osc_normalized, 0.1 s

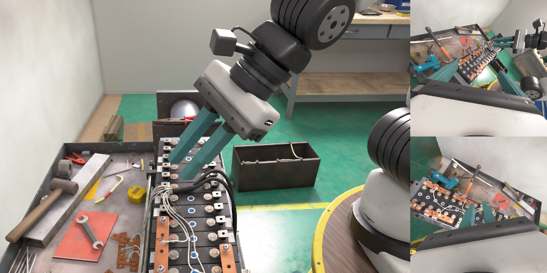R 468 -230 1107, 58 -11 -81, 28 -91 32, 22. L 519 57 1165, -6 -82 -57, -89 -22 41, 110. Camera 583 141 1392, -31 -79 -52, -94 35 3

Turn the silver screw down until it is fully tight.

done
